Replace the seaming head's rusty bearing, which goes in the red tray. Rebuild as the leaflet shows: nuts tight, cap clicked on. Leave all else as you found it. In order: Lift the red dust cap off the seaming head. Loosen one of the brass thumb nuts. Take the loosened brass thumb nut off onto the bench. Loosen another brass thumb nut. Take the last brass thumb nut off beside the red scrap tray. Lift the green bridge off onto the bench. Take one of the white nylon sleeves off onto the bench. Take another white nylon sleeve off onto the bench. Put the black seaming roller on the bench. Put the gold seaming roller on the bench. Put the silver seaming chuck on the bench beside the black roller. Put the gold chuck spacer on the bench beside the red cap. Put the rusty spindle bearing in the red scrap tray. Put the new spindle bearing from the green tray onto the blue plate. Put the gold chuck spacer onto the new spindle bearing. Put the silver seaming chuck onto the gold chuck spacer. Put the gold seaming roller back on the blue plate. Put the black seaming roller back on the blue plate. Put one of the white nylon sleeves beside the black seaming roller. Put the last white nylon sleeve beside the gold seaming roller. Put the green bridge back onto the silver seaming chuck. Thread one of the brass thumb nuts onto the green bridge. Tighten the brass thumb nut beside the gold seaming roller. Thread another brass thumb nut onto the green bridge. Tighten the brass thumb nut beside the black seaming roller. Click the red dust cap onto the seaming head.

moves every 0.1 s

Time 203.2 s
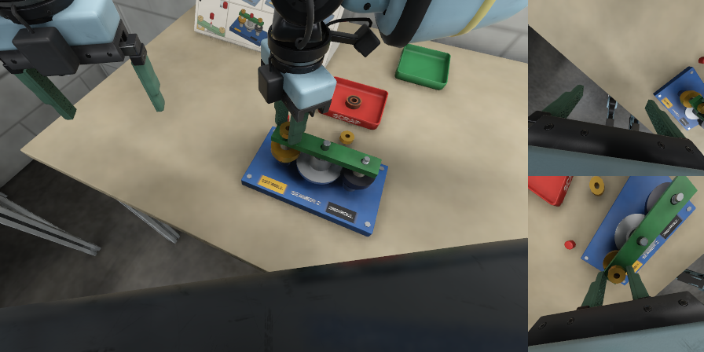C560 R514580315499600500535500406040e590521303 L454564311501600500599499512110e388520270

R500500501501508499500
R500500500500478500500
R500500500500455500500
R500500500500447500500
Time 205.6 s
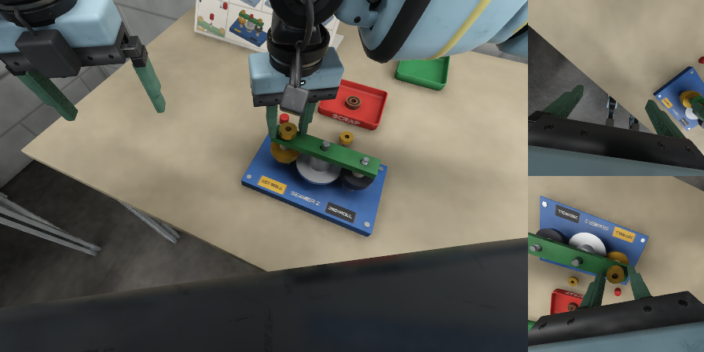C560 R514580315500600500403500477040e590534305 L454564311501600500599499512110e388520270

R500500500500445500500
R500500500500445500500
R500500500499449500478
R500500500499468500500
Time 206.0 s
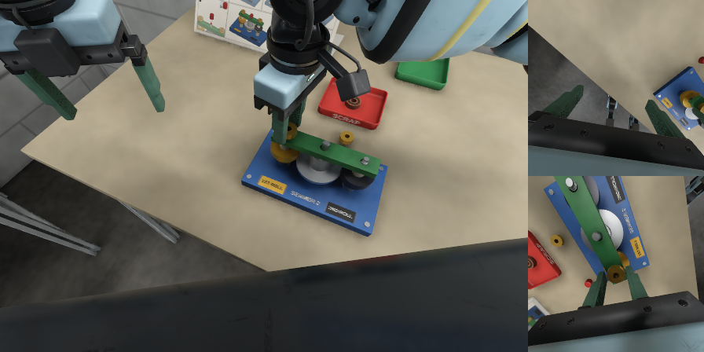C560 R514580315500600500446500416029e589536305 L454564311501600500599499512110e388520270

R500500500500488500500
hold
hold
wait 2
R500500500501522500500
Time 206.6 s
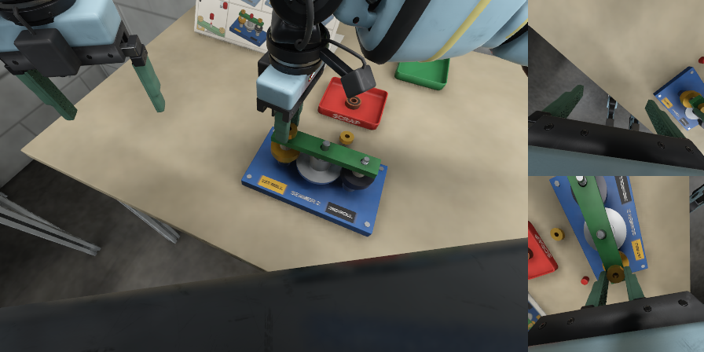C560 R514580315500600500450500413028e589537305 L454564311501600500599499512110e388520270

R500500500501544500500e500496500
R500500500501551500500
R500500500500551500500
R500500500500551500500e501494499
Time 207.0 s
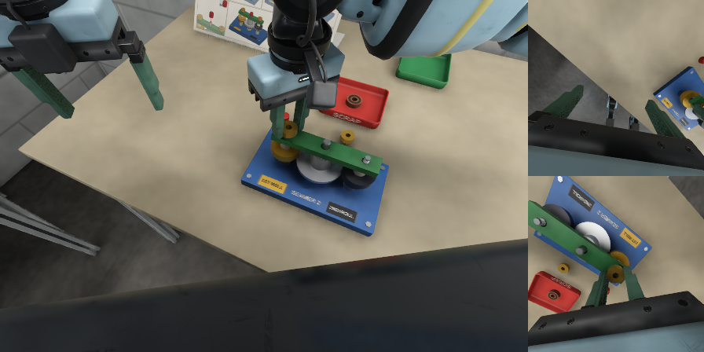C560 R514579315499600500406499467028e590534305 L454563310501600500599499512110e388520270

R499500500501551499500
R499500500501552499500
R499500500500551500500
R498500500500551500500
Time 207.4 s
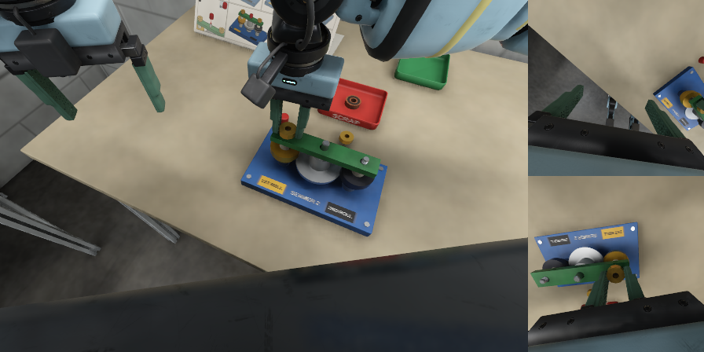C560 R514580315500600500409500542028e590534305 L454564311501600500599499512110e388520270

R498500500501551500500e501493499
R498500500501551500500
R498500500501552500500
R497500501501552501500
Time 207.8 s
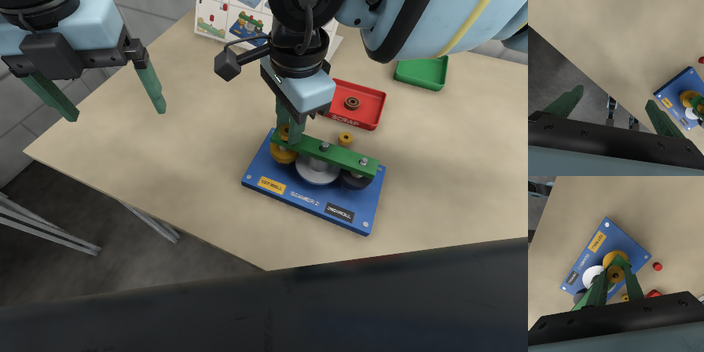C560 R515581315501600500465500594028e590533305 L454565311501600500599499512110e388521270

R497500501501551501500e499496500
R497500501501551501500
R497500502502552501500
R497500502502552500500e500493500
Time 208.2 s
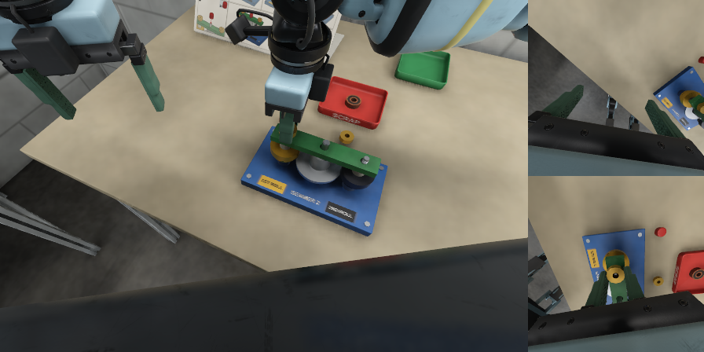C560 R515580314500600499541501591028e590530305 L454563311501600500599499512110e388520270

R497500502502551500500
R497500503502551500500
R498500503502551500500e499493499
R498500503502551500500
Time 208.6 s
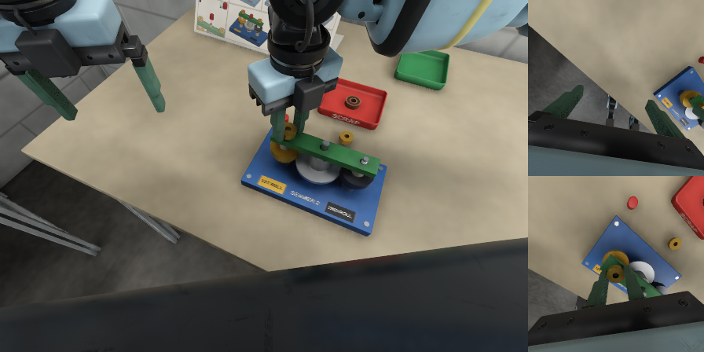C560 R514580314500600499593500537028e590528304 L454564311501600500599499512110e388521270

R498500504502551500500
R499500504502552500500
R499500504502549500500e499490498
R499500504501531500500e498493499
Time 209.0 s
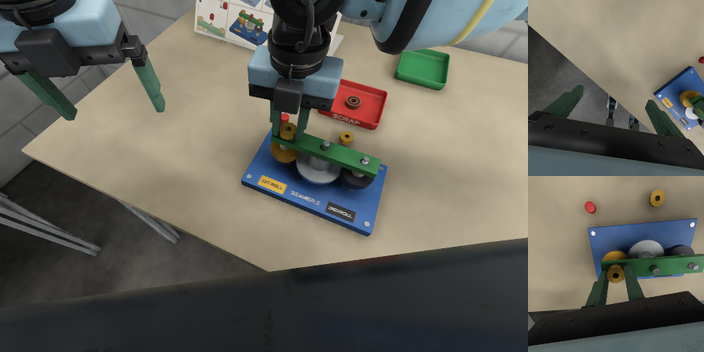C560 R514580314500600499593500464028e590525304 L454564311501600500599499512110e388520270

hold
R499500502501503500500
hold
hold
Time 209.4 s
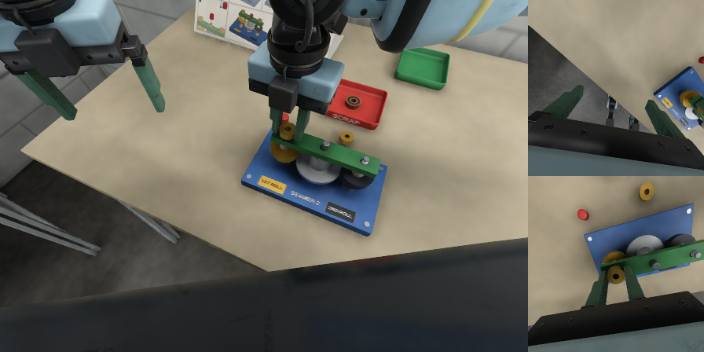C560 R514580314500600500589500455029e590524304 L454564311501600500599499512110e388520270

R500500500500500500500
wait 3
R500500500500500500515
hold
hold
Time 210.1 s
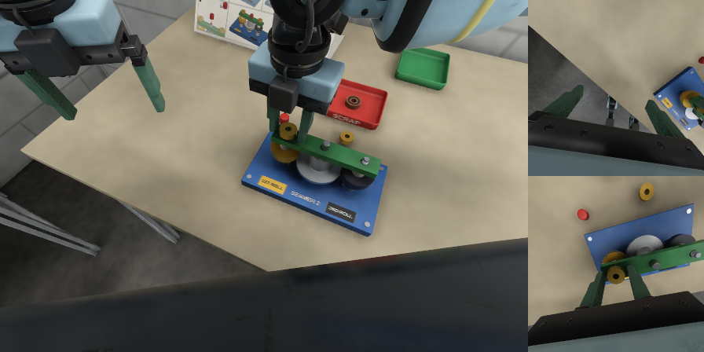C560 R514580314500600500589500455044e590524304 L454564311501600500599499512110e388520270

hold
hold
R499493501
R499484502
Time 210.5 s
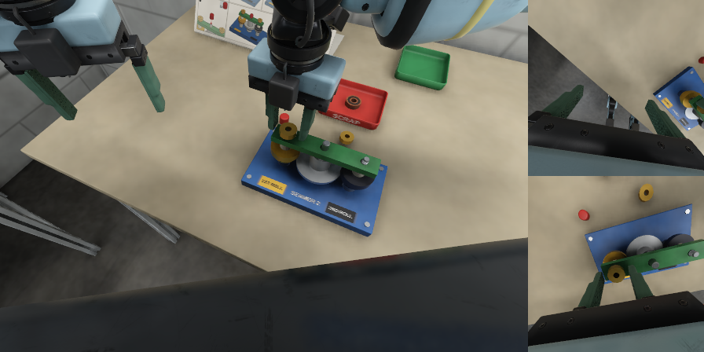C560 R514578315500600500589500455044e590524303 L454564311501600500599499512110e388520270

R505479504500494500503
R512480506500485500500
R522493510500472500500
R531509514500460500500
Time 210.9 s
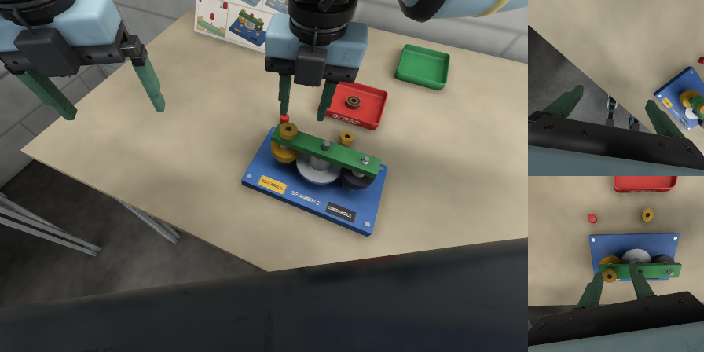C560 R521573318500600500599500486047e594523302 L454564311501600500599499512110e389520270

R534522516499455500500
R535528516499455500500e527519492
R534531515500456500500e526518490
R533532515500456500500e524519490
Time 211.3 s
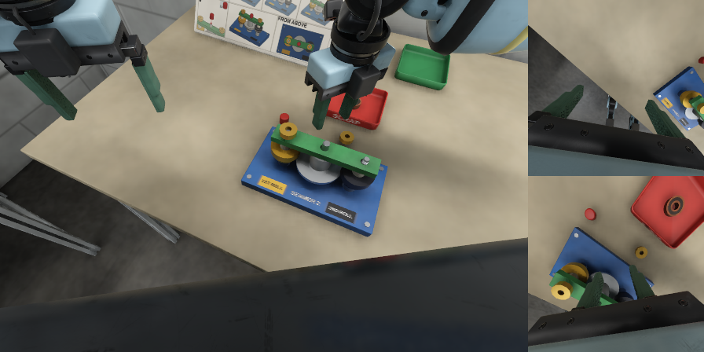C560 R536585325500600500586500551047e607531298 L454564311501600500599499512110e388520270

R532533514500458500500e521519490
R529532514500461500500e519517490
R524527511500469500500e514514492
R517520508500478500500e508509495
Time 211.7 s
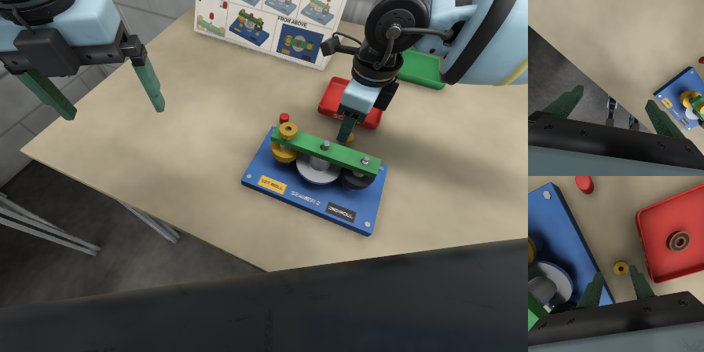C560 R548598330500600500549500587047e615538294 L454564311501600500599499512110e388520270

R509510504500487500500
R503503502
hold
hold
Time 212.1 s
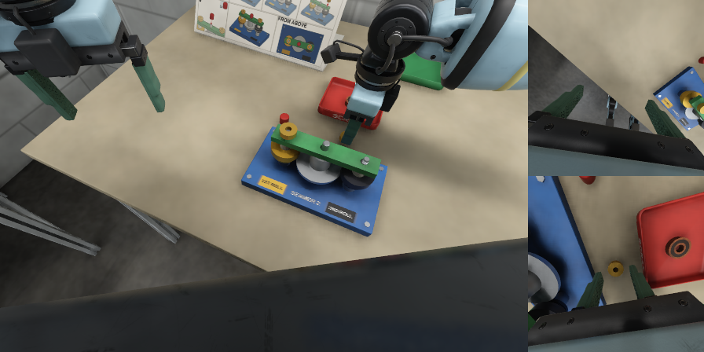C560 R549600331500600500543500590047e616540293 L454564311501600500599499512110e388520270

R499507500500500500500e500508501 Le500504500
R499514500
R500513500
R500508500
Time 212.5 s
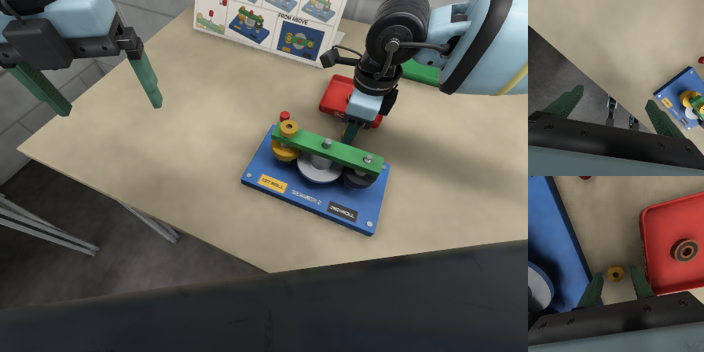C560 R549602331500600500543500590047e616541293 L454562310501600500599499512110e389519269

R500506499
hold
hold
R500500500500500500471
hold
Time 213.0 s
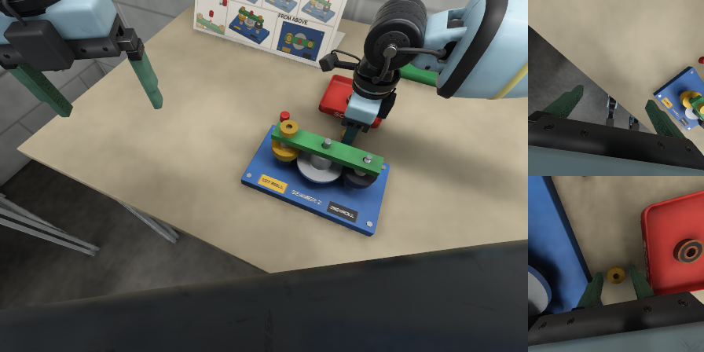C560 R549603330500600500543500590044e616541293 L454562310501600500599499512110e389519269

R500501500
hold
hold
hold
R500496500
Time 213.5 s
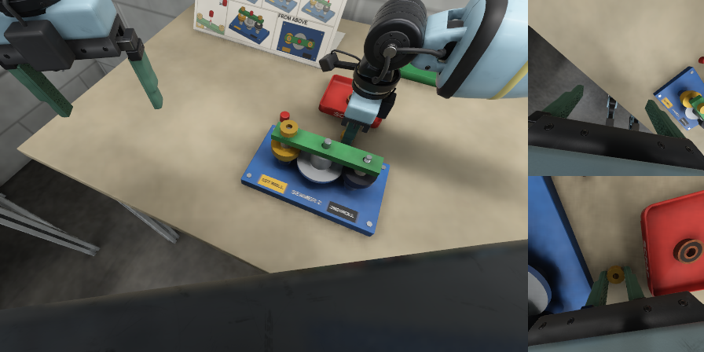C560 R549603330500600500543500590028e616541293 L454562310501600500599499512110e389519269

R500490499500497500500
R499479494500482500500
R498472487500464500500
R497472483500454500500
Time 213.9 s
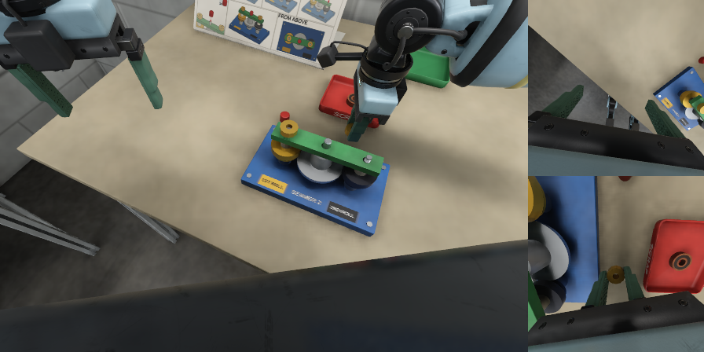C560 R549594327500600501507499600028e617538292 L454562310501600500599499512110e389519269

R497476481499451500500e505489496
R497478480499449500500e502487497
R497479481499448500500
R496480481499448500500
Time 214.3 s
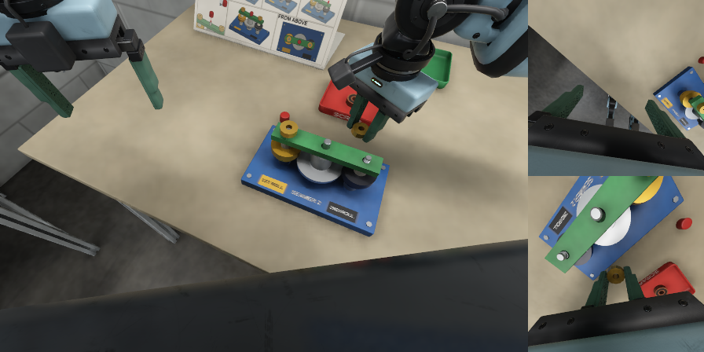C560 R547585318500600501435499576028e619534291 L454562310501600500599499512110e389519269

R497481481499449500500
R497482481499449500500
R497482480499448500500e501493499
R497483481499449500500e500491498
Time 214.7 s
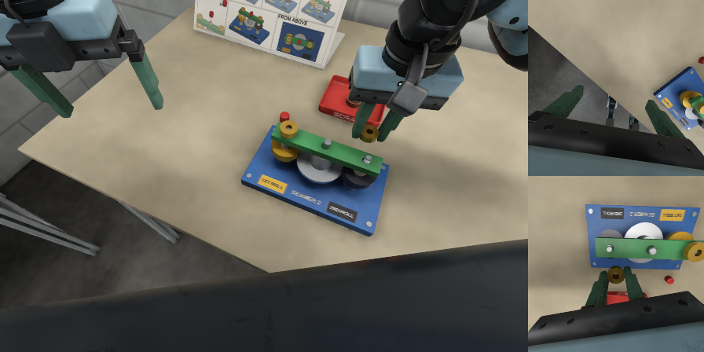C560 R546577310500600500400500508028e619532290 L454562310501600500599499512110e389520269

R497483481499450500500e501494499
R497484481499450500500e500497500
R497485482500452500500e497496501
R497490486500461500500e498498501
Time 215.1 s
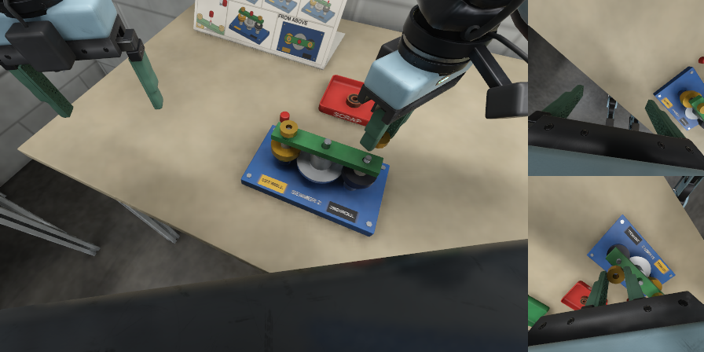C560 R545570302500600501420500440028e619530290 L454562310501600500599499512110e389520269

R498495490499472500500e499500501
R499498495499485500500e499501501
Re500499500
hold
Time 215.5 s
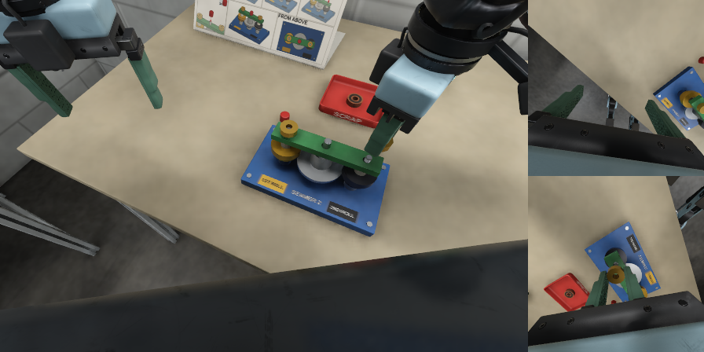C560 R544569300500600500433500426028e619529290 L454562310501600500599499512110e389519269

R500500500
R500501500
R500508501
R499516501
R499516501
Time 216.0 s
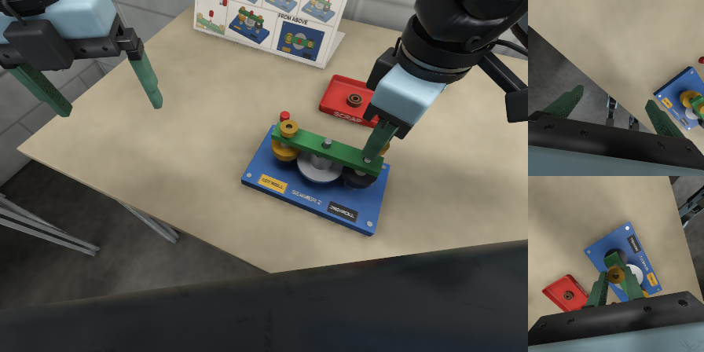C560 R544572300500600500433500426028e619531290 L454562310501600500599499512110e389519269

R500513500
R500510500
R500507500500503500500
R500504500501522500500
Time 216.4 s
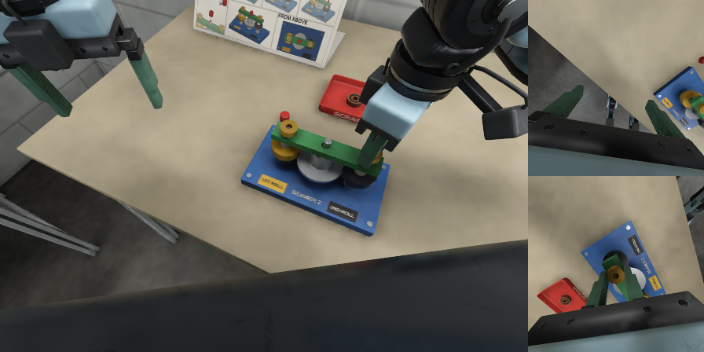C560 R544577300500600500431500427028e619533290 L454562310501600500599499512110e389519269

R499502500501543500500e501495499
R499502500500552500500
R499502500500553500500
R499502500501554500500e500495499 Le500500500
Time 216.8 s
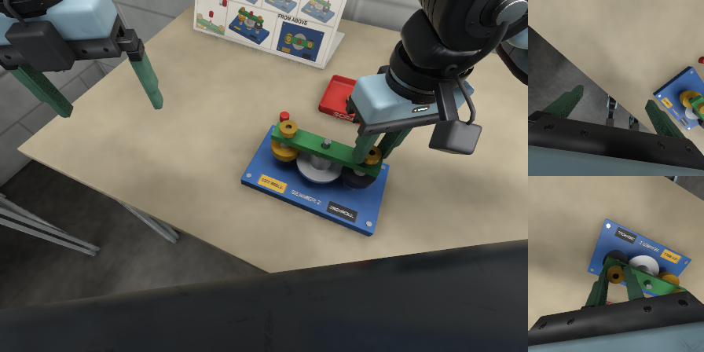C560 R544577300500600500401500489028e619532290 L454562310501600500599499512110e389519269

R499502500501554500500
R499502500500554500500
R499502500500554500500e500495499
R499502500501554500500
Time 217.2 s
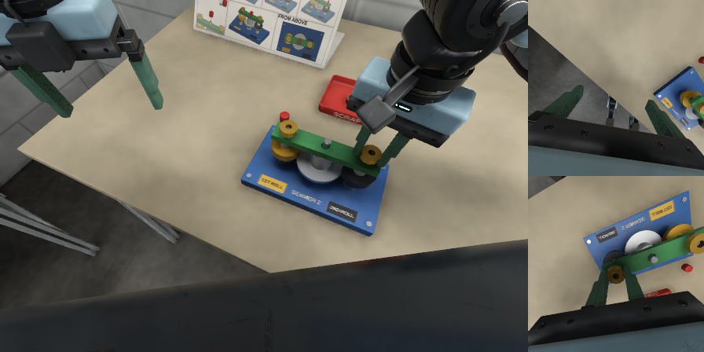C560 R544577300500600500423500564028e620530289 L454562310501600500599499512110e388519270

R498502500500554500500
R498502501500555500500e498494500
R498502501501554500500
R498502501501554500500
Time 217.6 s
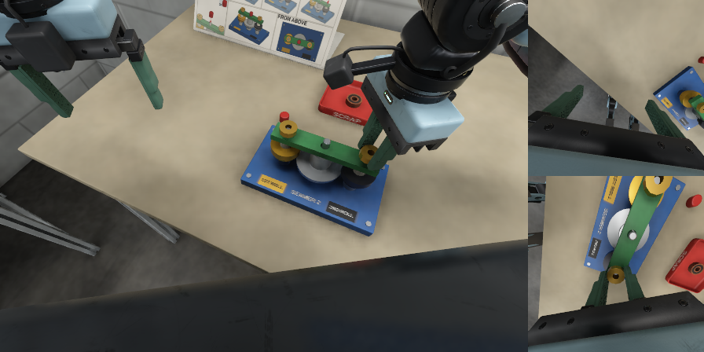C560 R544578300500600500493500600028e620528289 L454562310501600500599499512110e388520270

R498502501501554500500e500494499
R498502501501554500500
R498502501501554500500
R498502502501554500500e498496500
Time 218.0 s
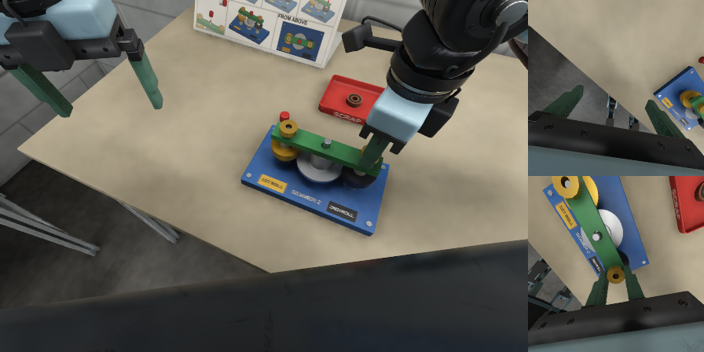C560 R544577300500600500568500573028e620526288 L454562310501600500599499512110e388519270

R499502502501553500500
R499502502501554500500e498494499
R499502502501554499500
R499502502501554499500
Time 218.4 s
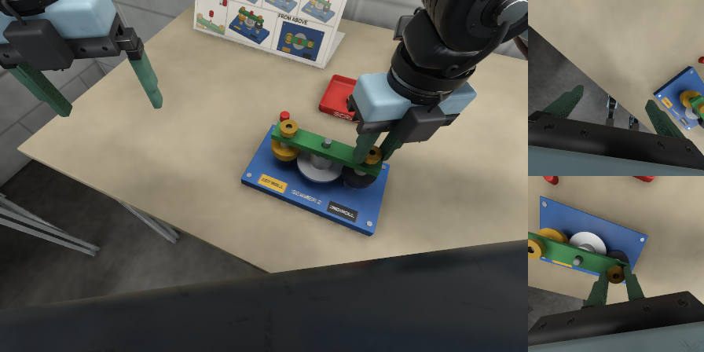C560 R544577300499600499600501502028e620523288 L454562310501600500599499512110e389519270

R499502502501554499500e497493500
R499502502501554499500
R500502502501554499500
R500502502501555499500e499493499
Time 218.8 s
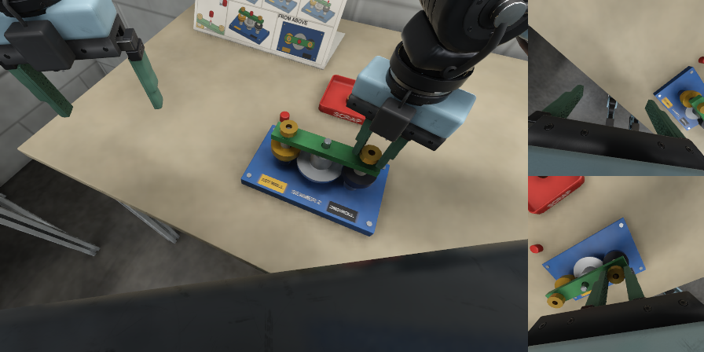C560 R544578300499600500570500429028e620521287 L454562310501600500599499512110e389519270

R500502502501550499500
R500502502501532500500
hold
hold
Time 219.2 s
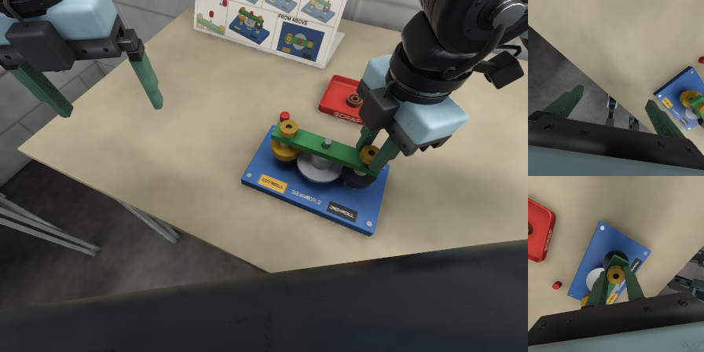C560 R544578300500600500530500405028e620519287 L454562310501600500599499512110e389519270

hold
R500500501500500500500
hold
hold
hold
R500500500
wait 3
R500501501500500500512
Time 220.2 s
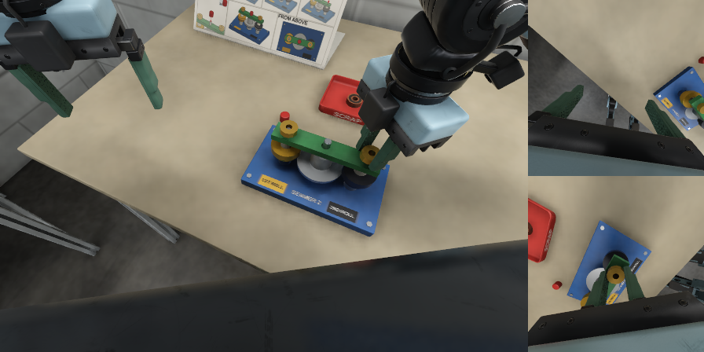C560 R544578300500600500530500405029e620519287 L454562310501600500599499512110e389519269

R500502502500496500500
R500501501500477500500
R500500500500456500500
R500500500500447500500e500503501
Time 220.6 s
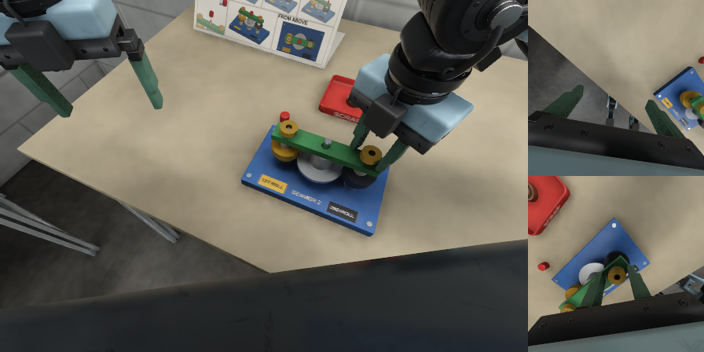C560 R544578300500600500568500427040e620521287 L454562310501600500599499512110e389519269

R500500500500445500500
R500499500500444500500
R500500500499445500500
R500500500499445500500e501505501
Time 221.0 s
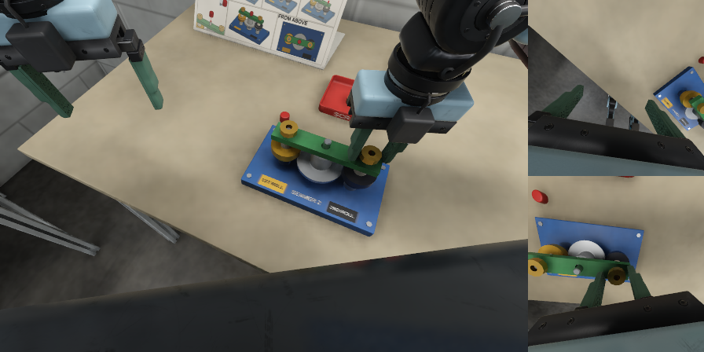C560 R544578300500600500600500501040e620524288 L454562310501600500599499512110e389519269

R500500500500445500500
R500500500500444500500
R500500500499445500500e501504501
R500500500499445500500
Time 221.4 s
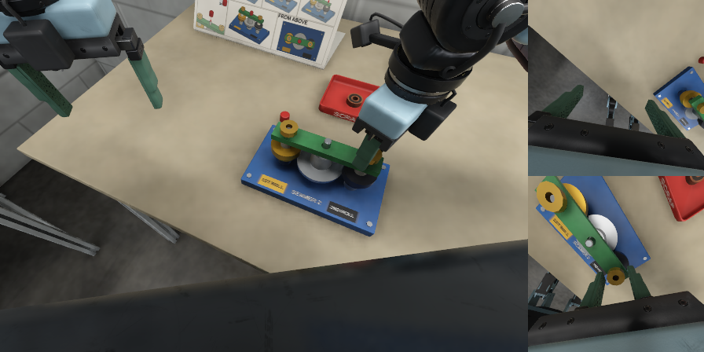C560 R544578300500600500566500575040e620526288 L454562310501600500599499512110e389519269

R499500500500445500500
R500500500500445500500e499503501
R500500500499445501500
R500500499499445501500
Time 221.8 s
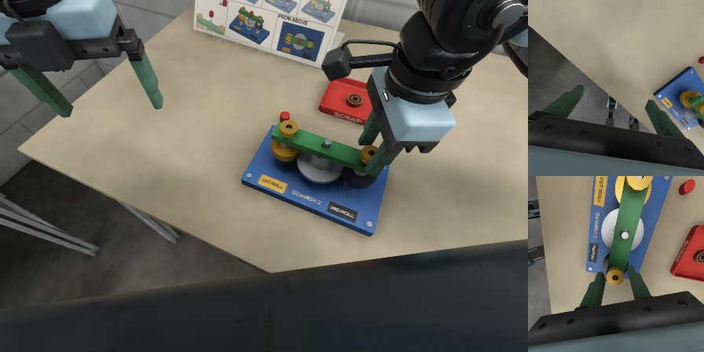C560 R544578300500600500489500599040e620528289 L454562310501600500599499512110e389519269

R500500500500444500500
R500499500500445500500e499503501
R500500500499445500500
R500500500499444500500
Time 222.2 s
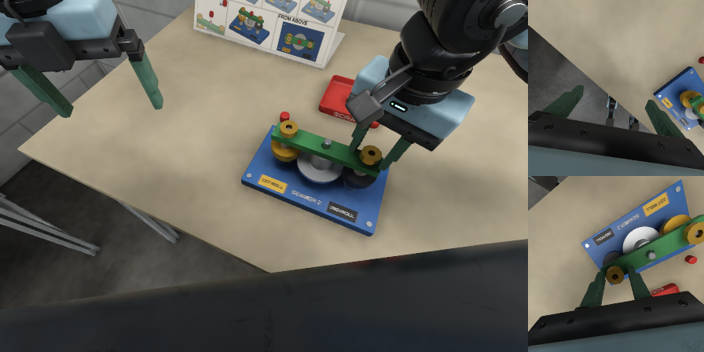C560 R544578300500600500419500558040e620530289 L454562310501600500599499512110e389519269

R500500500500445500500e498503501
R500500500500445500500
R500500500499445500500
R500500500499445500500e500504501
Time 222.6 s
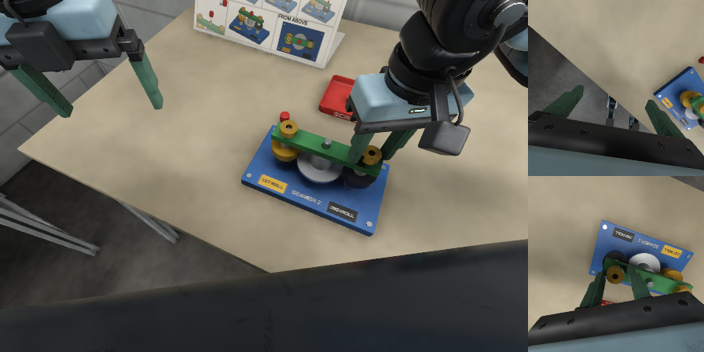C560 R544578300500600500402500479040e619533290 L454562310501600500599499512110e389519269

R500500500500445500500
R500500500500444500500
R500500500499449500478e499503501
R500500500500468500500
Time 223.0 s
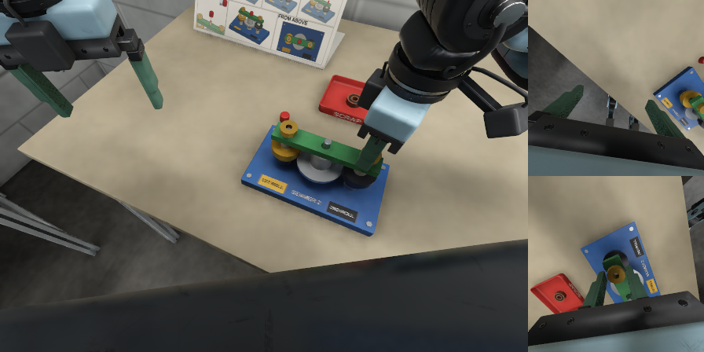C560 R544578300500600500444500417029e619535290 L454562310501600500599499512110e389520269

R500500500500488500500
R500500500
hold
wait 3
R500500500500523500500
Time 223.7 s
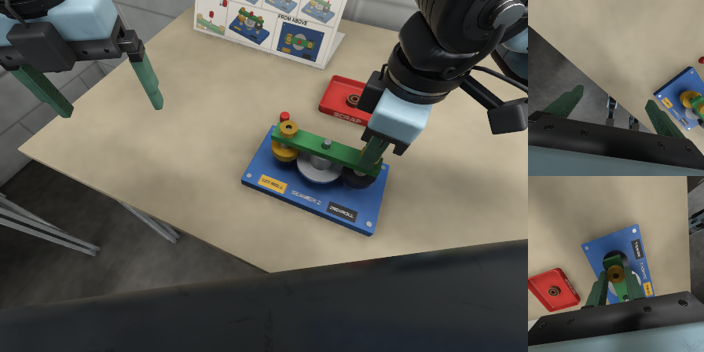C560 R544578300500600500448500414029e619535290 L454562310501600500599499512110e389520269

R500500500500547500500
R500500500501555500500e500493499
R500500500501555500500
R500500500501555500500
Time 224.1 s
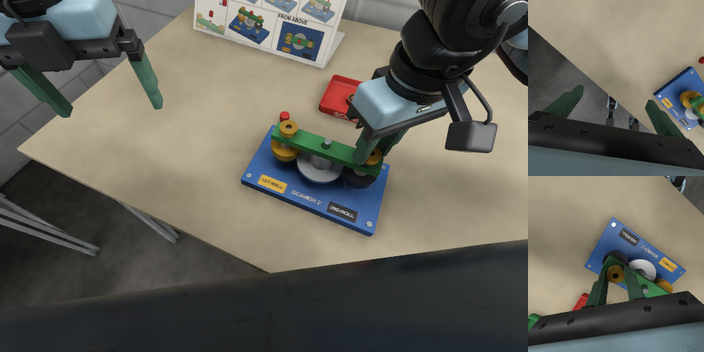C560 R544577300500600500404500474029e620532290 L454562310501600500599499512110e389519269

R499500500500555500500e500495500
R499500500500556500500
R499500500501555499500
R499500500501555499500e498494500
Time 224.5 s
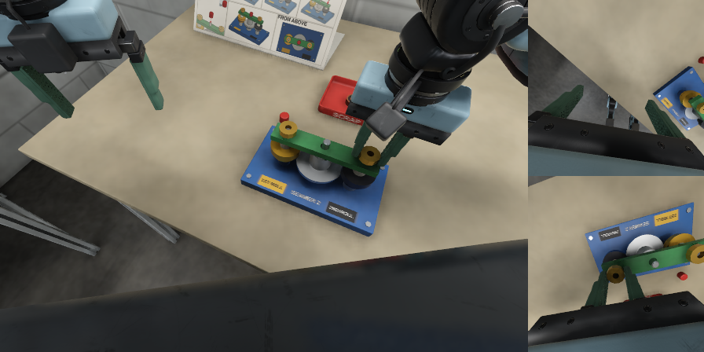C560 R544578300500600500416500554029e620532290 L454563310501600500599499512110e388520270

R498500500500555500500
R498500500500555500500e500493499
R498500500501556500500
R498500501501555500500
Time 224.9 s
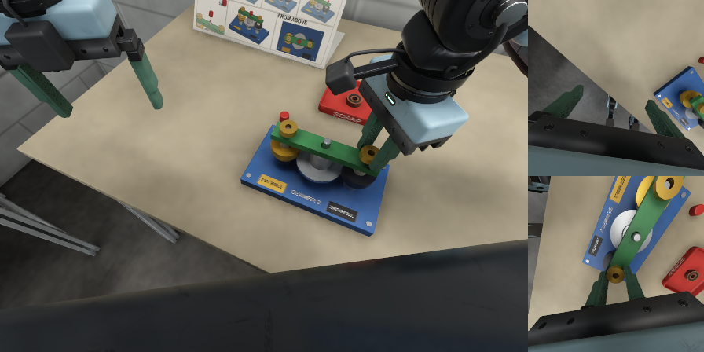C560 R544577300500600500484500599029e620528289 L454562310501600500599499512110e388519269

R498500501501555500500e500493499
R498500501501556500500
R498500502501555500500
R498500502501555500500
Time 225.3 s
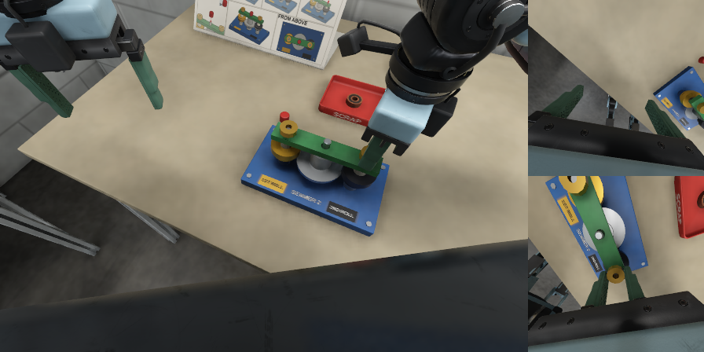C560 R544578300500600499563500578028e620526289 L454562310501600500599499512110e389519270

R498500502502555500500e499493499
R499500502502555500500
R499500502501555500500
R499500502501555500500e500492498
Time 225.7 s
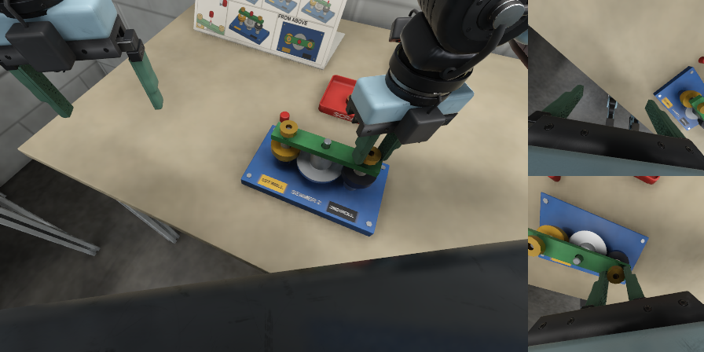C560 R544578300500600499600500506028e620524288 L454562310501600500599499512110e389519270

R499500502501555499500
R499500502501555499500
R499500502501555499500e499492499
R500500502501555499500
